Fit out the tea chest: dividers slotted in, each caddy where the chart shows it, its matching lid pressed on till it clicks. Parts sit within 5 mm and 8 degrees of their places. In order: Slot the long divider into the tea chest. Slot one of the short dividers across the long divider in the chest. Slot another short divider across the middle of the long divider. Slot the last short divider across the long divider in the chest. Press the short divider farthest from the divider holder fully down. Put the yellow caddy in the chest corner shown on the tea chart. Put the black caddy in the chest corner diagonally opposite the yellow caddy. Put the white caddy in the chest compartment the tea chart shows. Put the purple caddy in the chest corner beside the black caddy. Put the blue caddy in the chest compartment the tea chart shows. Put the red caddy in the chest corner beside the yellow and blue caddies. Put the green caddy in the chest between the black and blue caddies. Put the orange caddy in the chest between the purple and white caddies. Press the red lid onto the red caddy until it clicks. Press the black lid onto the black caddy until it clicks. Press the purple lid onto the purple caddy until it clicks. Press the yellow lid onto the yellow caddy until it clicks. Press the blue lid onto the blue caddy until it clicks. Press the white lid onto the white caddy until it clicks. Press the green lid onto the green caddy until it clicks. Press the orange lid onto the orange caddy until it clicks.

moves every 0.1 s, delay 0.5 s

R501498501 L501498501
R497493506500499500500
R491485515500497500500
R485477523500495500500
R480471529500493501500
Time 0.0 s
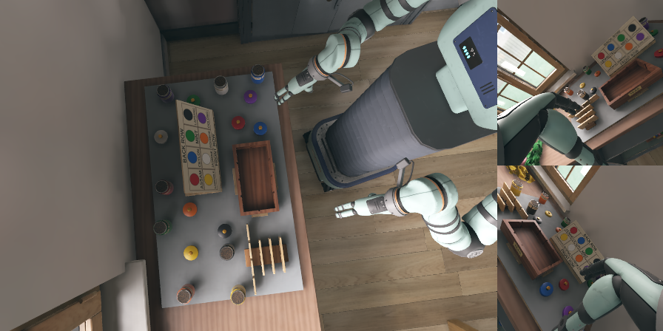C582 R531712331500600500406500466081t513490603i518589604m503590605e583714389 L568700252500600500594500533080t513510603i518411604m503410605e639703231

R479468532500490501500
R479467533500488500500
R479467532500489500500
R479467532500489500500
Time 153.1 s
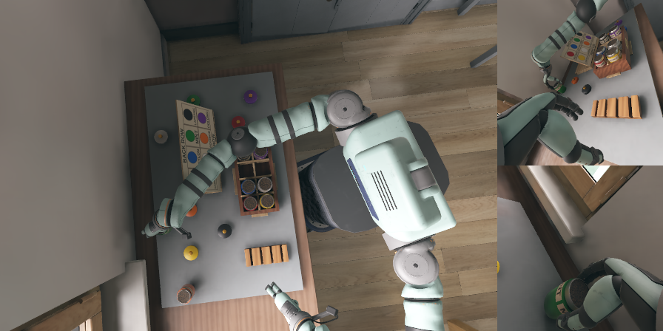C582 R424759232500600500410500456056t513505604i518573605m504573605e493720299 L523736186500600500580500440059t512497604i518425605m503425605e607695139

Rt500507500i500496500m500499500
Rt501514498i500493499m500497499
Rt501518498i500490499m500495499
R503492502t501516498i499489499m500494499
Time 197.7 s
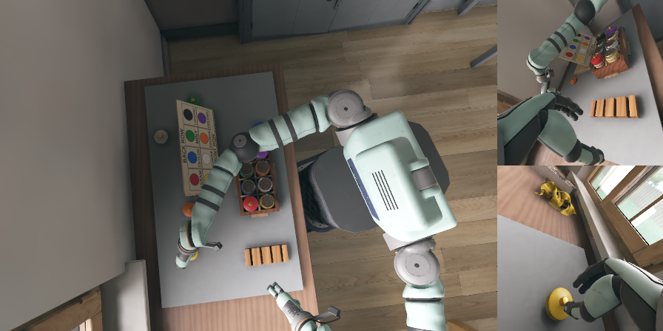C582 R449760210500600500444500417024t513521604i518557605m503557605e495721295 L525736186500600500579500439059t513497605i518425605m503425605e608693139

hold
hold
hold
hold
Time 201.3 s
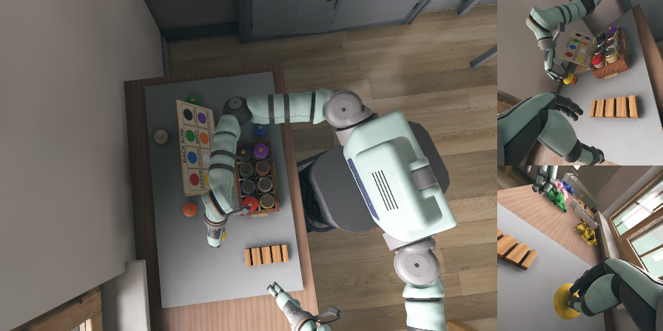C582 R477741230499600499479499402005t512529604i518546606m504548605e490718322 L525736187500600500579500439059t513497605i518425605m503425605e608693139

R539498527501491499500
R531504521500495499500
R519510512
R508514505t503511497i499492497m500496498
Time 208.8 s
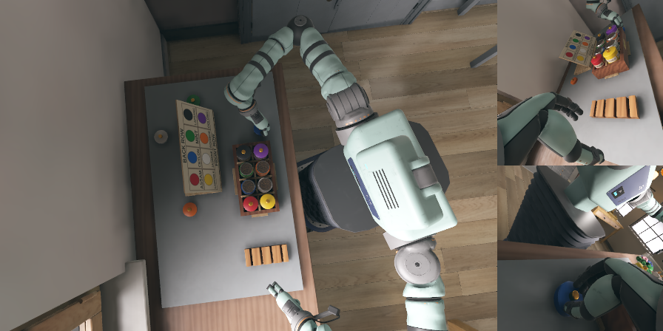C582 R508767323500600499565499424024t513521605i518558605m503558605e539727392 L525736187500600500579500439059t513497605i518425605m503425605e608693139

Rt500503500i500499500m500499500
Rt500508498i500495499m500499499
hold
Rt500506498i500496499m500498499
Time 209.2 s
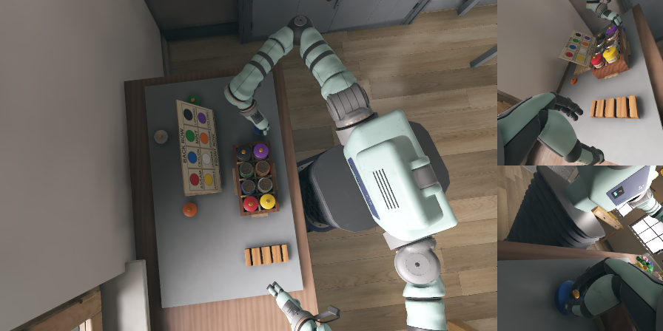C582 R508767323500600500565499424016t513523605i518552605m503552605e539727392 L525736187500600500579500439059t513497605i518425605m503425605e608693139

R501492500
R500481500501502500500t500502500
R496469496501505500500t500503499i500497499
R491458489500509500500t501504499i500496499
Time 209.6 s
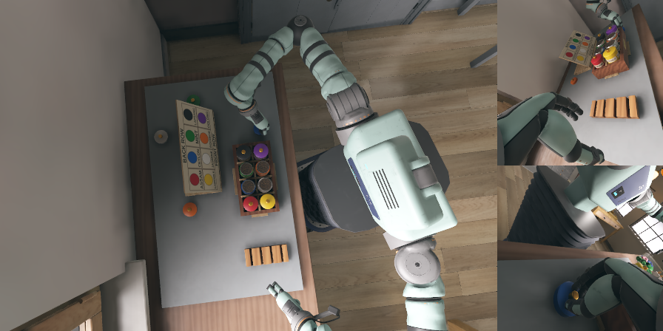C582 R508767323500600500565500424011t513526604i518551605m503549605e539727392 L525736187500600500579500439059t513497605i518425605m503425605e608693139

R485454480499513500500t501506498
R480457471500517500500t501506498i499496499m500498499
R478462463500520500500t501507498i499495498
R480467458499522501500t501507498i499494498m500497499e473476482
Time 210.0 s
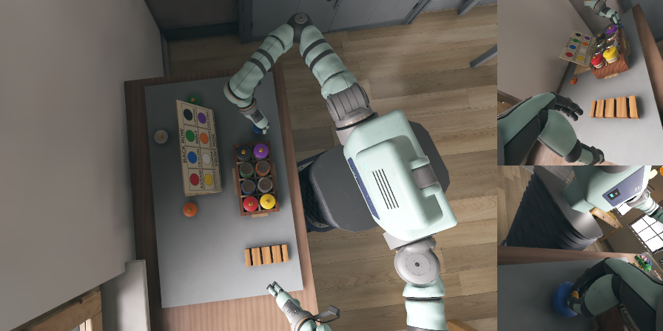C582 R507762323500600500563500423008t513528604i518550605m503548605e538724393 L525736187500600500579500439059t513497605i518425605m503425605e608693139

R484473453499523501500e468500478 Le497502500
R489478448499522500500e461512472
R495482444499521500500t501508498e459514467
R503488442499518501500
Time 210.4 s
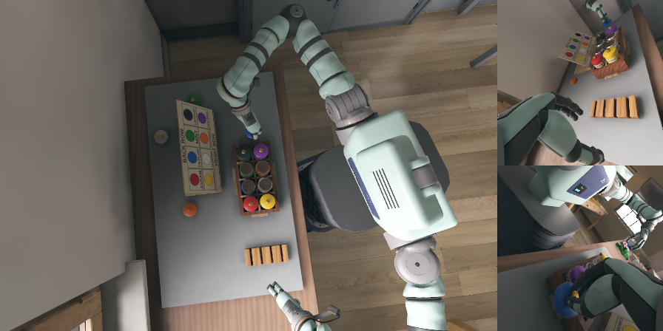C582 R500743312501600501545501411007t513529603i518549605m503548605e531710390 L525736187500600499579500439059t513497605i518425605m503425605e607693139

R509496446499515501500
R513504455499510501500
R512511469498506501500
R508517485
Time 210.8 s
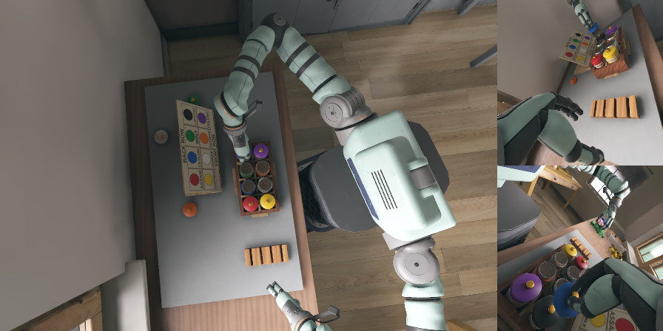C582 R493733291501600501513501401006t513529603i517549605m503548605e517706380 L524736187500600499579500439059t513497605i518425605m503425605e607693139

R504516495
hold
R501501500
hold
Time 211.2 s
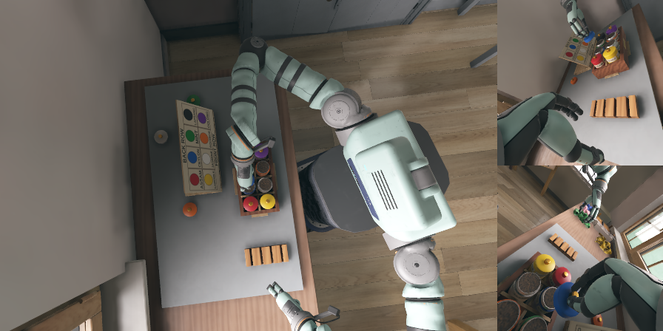C582 R497733270500600501494501400006t513530604i517549605m503548605e502709364 L525736187500600500579500439059t513497605i518425605m503425605e608693139

hold
R501505502498500501500
R500512504496500501500
R501515503496500501500
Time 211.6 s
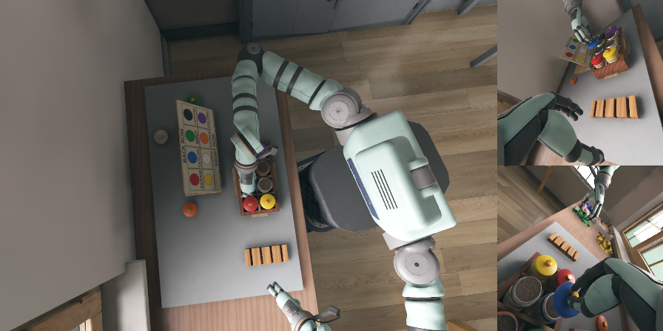C582 R498738267500600500492500400006t513530604i517549605m503548605e500713361 L525736187500600500579500439059t513497605i518425605m503425605e608693139

R501514501
R501511500500500500500t500508498i500493498m501497499
R501508500
R501506501
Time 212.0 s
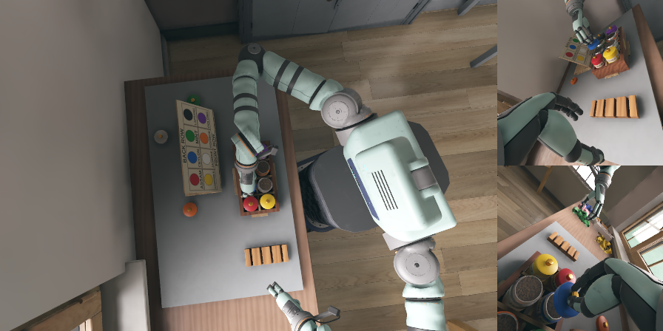C582 R498741267499600498492498400006t513530604i517549605m503548605e501714362 L525736187500600500579500439059t513497605i518425605m503425605e608693139

R501506501
R501506501
R501505500
R500508500
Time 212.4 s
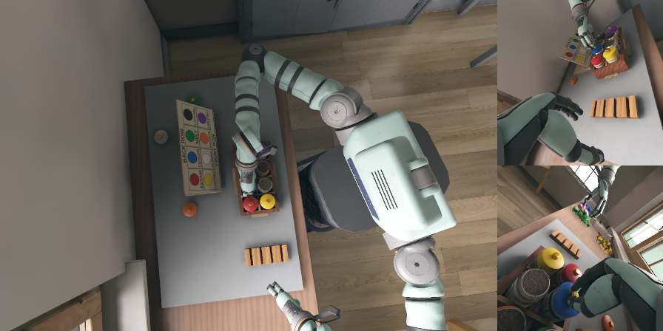C582 R498747267499600495492495400006t513529604i518549605m503548605e503719364 L525736187500600500579500439059t513497605i518425605m503425605e608693139

R500509500
R500509500
hold
hold
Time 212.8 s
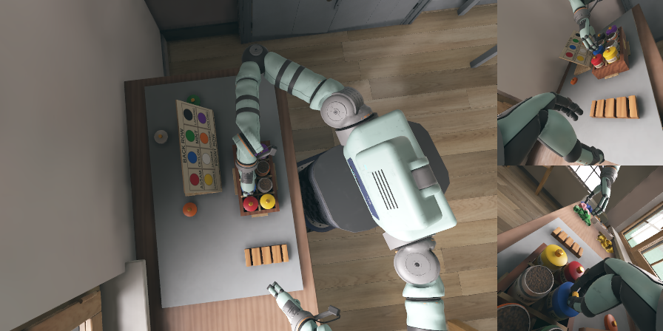C582 R498749268499600495492495400006t512529604i518548605m504548605e504721364 L525736187500600500579500439059t513497605i518425605m503425605e608693139

hold
R500506501t501504499i500497499m500498499
R500503501t500501500i500499500m500499500
R500501500t500499500i500501500m500501500
R501499500t500498500i500502500m500502500
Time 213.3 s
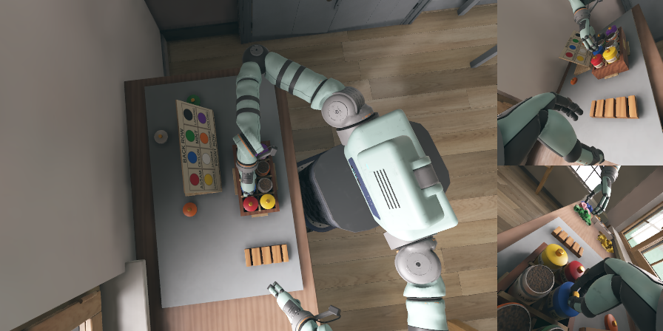C582 R498749268499600496492496400006t512530604i518548605m504548605e503721364 L525736187500600500579500439059t513497605i518425605m503425605e607693139

R501499501t499497500i500502500m500503500
R501496501t500497500i500503500m500504500
R500485501500502500500t500492501i500507500m500508500
R496473503500506500500
R484464510500515499500t500496501
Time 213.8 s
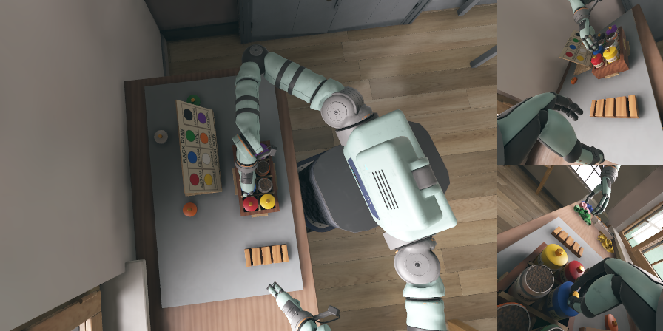C582 R498749267499600496492496400007t513529604i518549605m504548605e503721364 L525736187500600500579500439059t513497605i518425605m503425605e607693139

R471460518500524499500
R463464523500531499500i499501500
R458472525501536499500
R458479525502538499500
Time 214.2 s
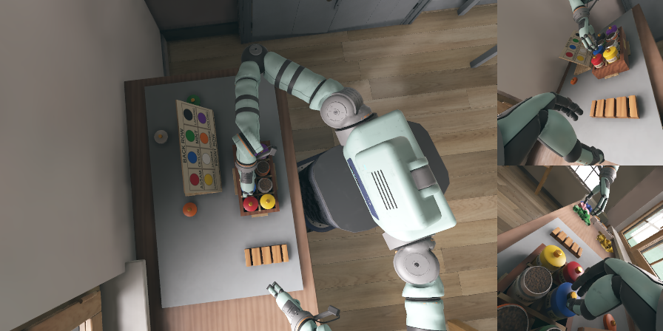C582 R498747268499600496491496400015t512526604i518552605m504553605e503719364 L525736187500600500579500439059t513497605i518425605m503425605e608693139

R459485524502538499500
R461489523502538500500
R463492523502539500500
R463495522502539500500
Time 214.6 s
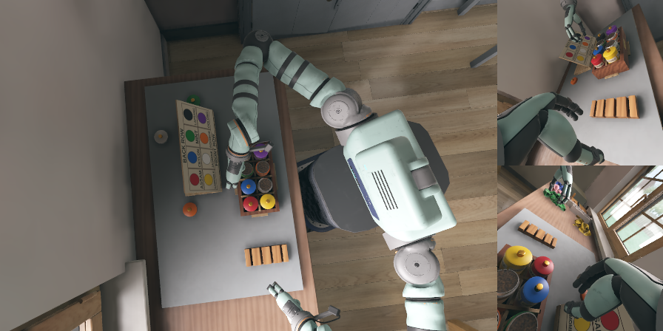C582 R486731274499600496459496409024t512521605i518557605m504558605e505706368 L525736187500600500579500439059t513497605i518425605m503425605e608693139

R463498522501538501500
R464501521501538501500
R464503521501538501500
R464507521501538501500
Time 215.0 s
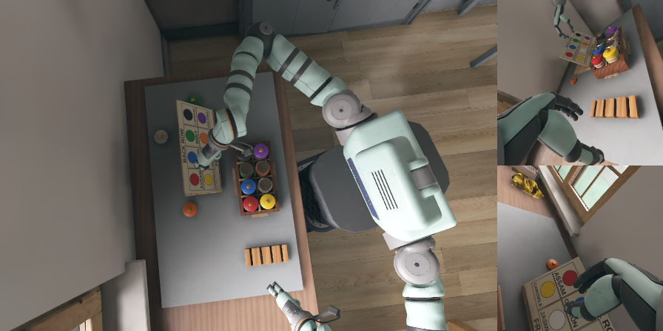C582 R467724285500600499415500447024t512521605i517557605m504558605e506698368 L525736187500600500579500439059t513497605i518425605m503425605e608693139

R463511522501538501500
R463517522501538501500
R464523522501538501500
R465533521501537501500
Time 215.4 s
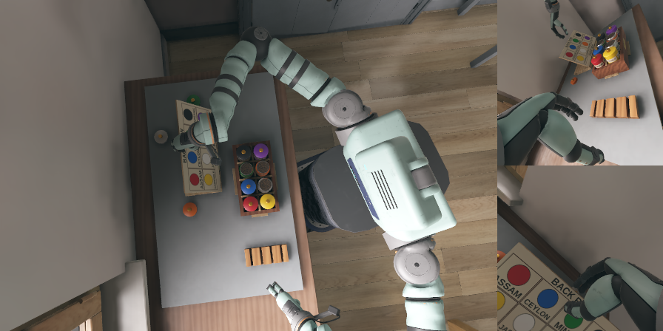C582 R450723295501600499400501503024t512521605i517557605m504558605e502696362 L525736187500600500579500439059t513497605i518425605m503425605e608693139

R468542518501535501500
R477548514501529501500
R487549509501522501500
R495541505501513501500
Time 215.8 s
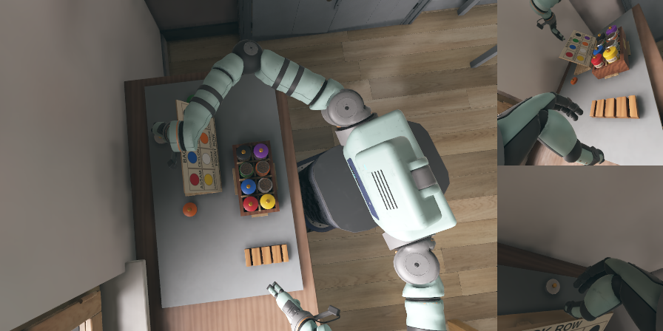C582 R433728304501600499419501558024t512521605i517557605m504558605e496696351 L525736187500600500579500439059t513497605i518425605m503425605e608693139

R499529501
R502515500
R502504500500500500500
hold
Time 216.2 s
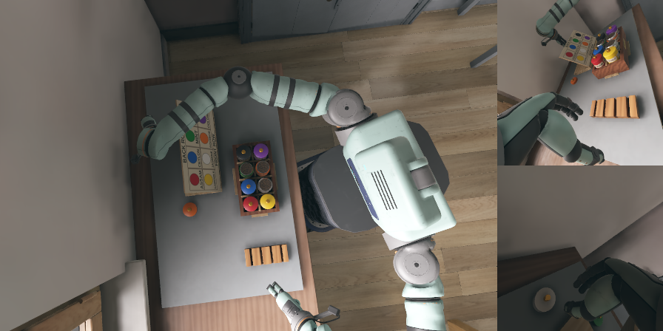C582 R419745312500600499458501591024t512521605i517557605m504558605e491703335 L524736187500600500579500439059t513497605i518425605m503425605e608693139

hold
hold
hold
R503499501
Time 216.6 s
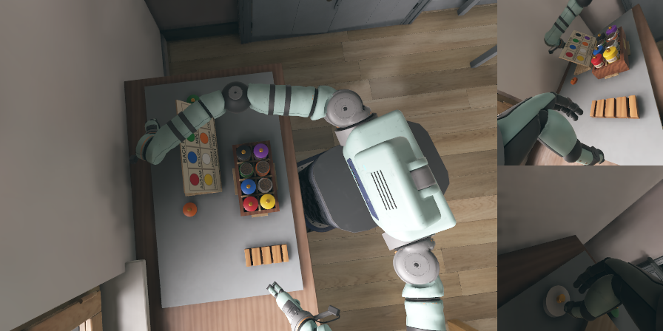C582 R417759313500600500469500595024t512521605i517557605m504558605e490710330 L525736187500600500579500439059t513497605i518425605m503425605e608693139

hold
R503498500
hold
hold
hold
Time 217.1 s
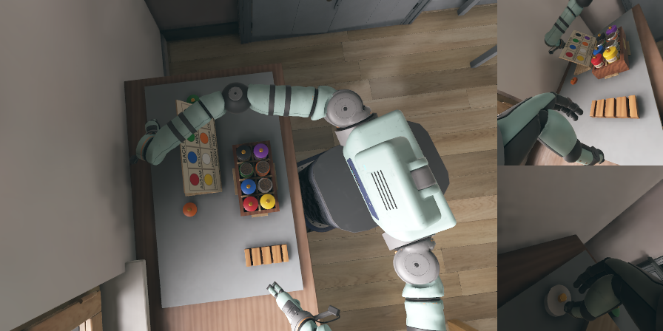C582 R417759313500600500470500595024t512521605i517557605m504558605e490710329 L525736187500600500579500439059t513497605i518425605m503425605e608693139

R499505502
R497511502
R499514501
R501513501
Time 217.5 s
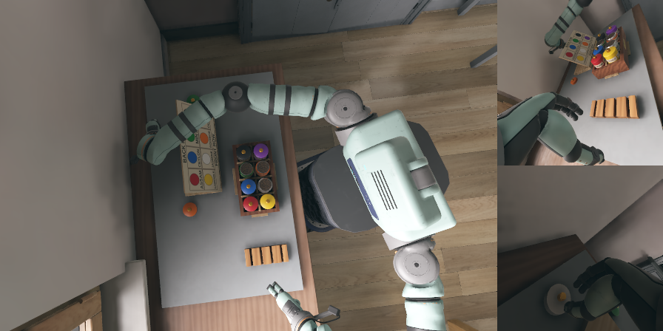C582 R418759313500600500470500595024t512521605i517557605m504558605e490710330 L525736187500600500579500439059t513497605i518425605m503425605e608693139

R502510501
R502506501
hold
hold
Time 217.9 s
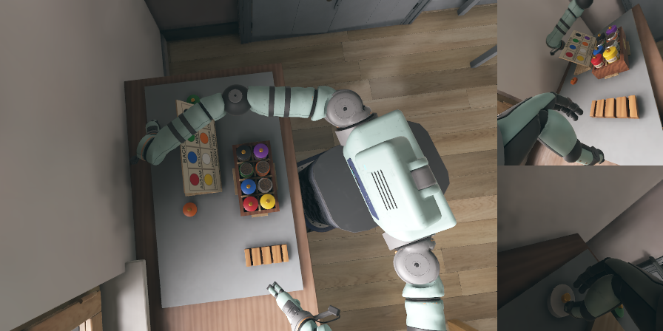C582 R416763313500600500470500595024t512521605i517557605m504558605e490712328 L525736187500600500579500439059t513497605i518425605m503425605e608693139

hold
hold
Rt500504500i500498500m500497500
Rt500506500i500496500m500495500
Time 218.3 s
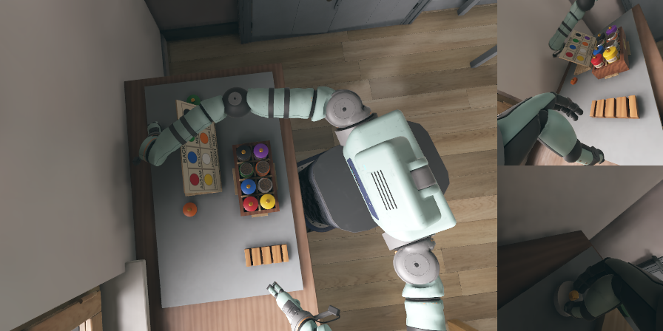C582 R416767313500600500470500595024t512521605i517557605m504558605e490714327 L525736187500600500579500439059t513497605i518425605m503425605e608693139

Ri500496500
Rt500506500i500496500m500495500
Rt500505500i500495500m500495500
Rt500505500m500495500
Rt500506500i500495500m500495500
Rt500503499i500499500m500499500
Rt501507498i500497499m500499499
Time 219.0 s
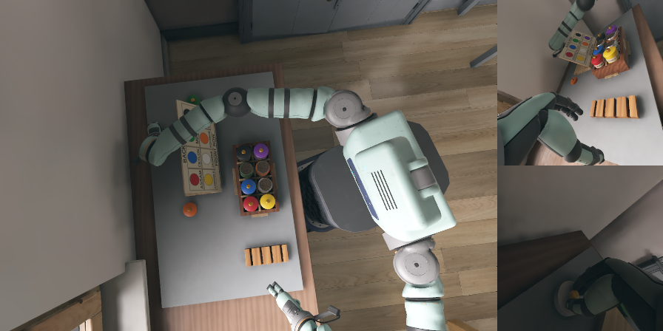C582 R416767313500600500470500595015t512527605i517554605m504553605e490714327 L525736187500600500579500439059t513497605i518425605m503425605e608693139

Rt501511496i500494498m500498498
R502497500t501512495i500493497m500496498
R502485500500497500500t501511496
R503470500500493500500t501508498i499494498
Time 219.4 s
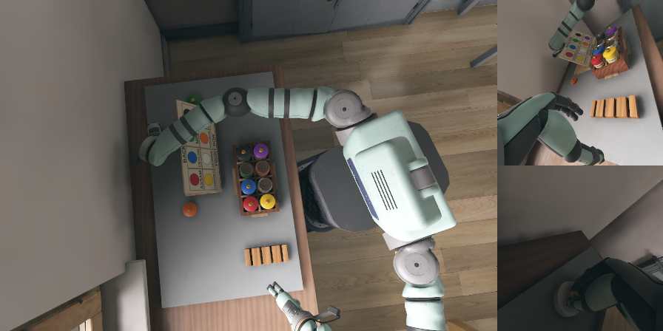C582 R416767313500600500470500595008t512530606i517551606m504549606e490714327 L525736187500600500579500439059t513497605i518425605m503425605e608693139

R507455499500486500500t501508498
R510444497500478500500
R516440494500471500500t501510497i500493498
R522441491500465500500t501512496
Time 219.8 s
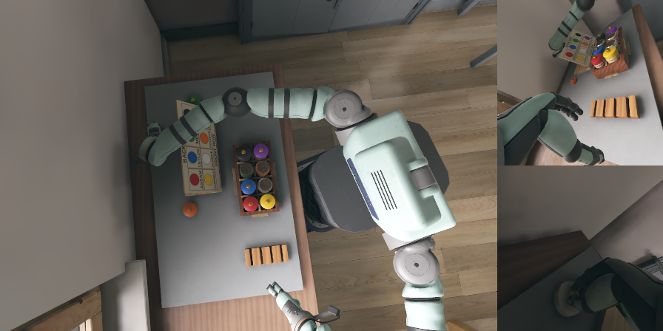C582 R416766313500600500469500595006t513532604i518550605m503550605e490714327 L525736187500600500579500439059t513497605i518425605m503425605e608693139

R528447488500462499500i500492498
R533455485500461499500m500496499
R537464483499460499500
R540471483499460499500m500495498
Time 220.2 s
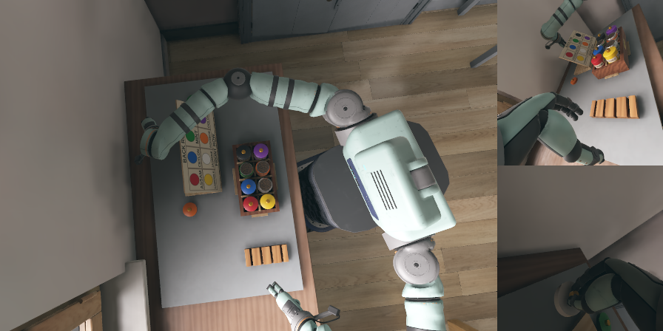C582 R419746312500600500445500583006t513531605i517550605m503549605e491705338 L525736187500600500579500439059t513497605i518425605m503425605e608693139

R542478482500460499500
R542484480500460499500
R543489480499461499500
R544493480499461499500
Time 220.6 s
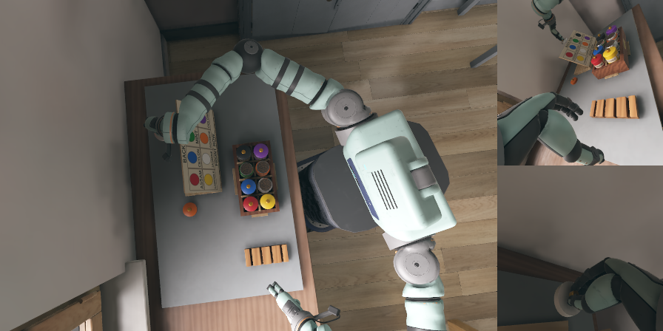C582 R432725306499600500408499539006t512531605i518550606m503549605e498696354 L525736187500600500579500439059t513497605i518425605m503425605e608693139

R544497480500460499500
R544500479500460499500
R546503478499460499500
R547506478499460499500
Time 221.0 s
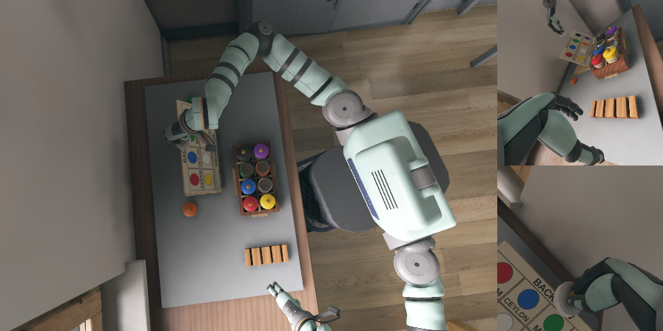C582 R450717298499600501402499480005t512531605i518550606m503549605e505694366 L525736187500600500579500439059t513497605i518425605m503425605e608693139

R550510477500461498500
R552514476500461498500
R553519475499463499500
R553522475499467499500
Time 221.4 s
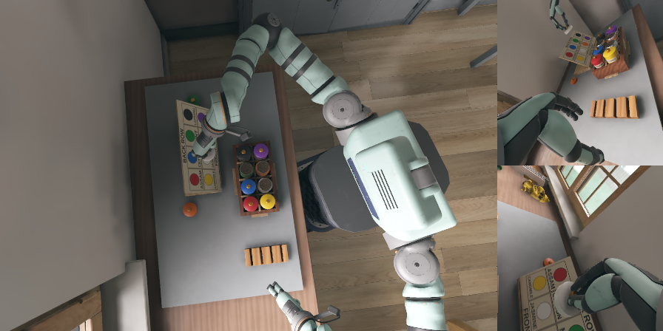C582 R470716289499600501431500428005t512531605i518550606m503549605e510694372 L525736187500600500579500439059t513497605i518425605m503425605e608693139

R548524477500474498500
R540526481500482499500
R526525488499490499500
R513521495
